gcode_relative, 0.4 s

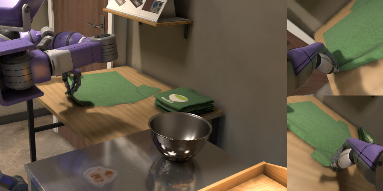R 385 101 59, -5 1 -100, 99 -13 -5, 0, tips 15 41 125, 22 53 126, 6 52 126, -12 47 122. L 505 399 29, -8 1 -100, -99 12 8, 0, tips 15 -39 126, 22 -53 126, 3 -51 126, -12 -46 122. Base. Camera -237 -1280 628, 55 75 -36, 82 -58 5

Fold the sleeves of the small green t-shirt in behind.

T1 G91 G1 X31.9 Y-3.9 Z31.9 A0.6 B2.7 C0.0 S0.0
T2 G91 G1 X8.5 Y-0.9 Z10.7 A0.7 B4.1 C0.1 S0.0
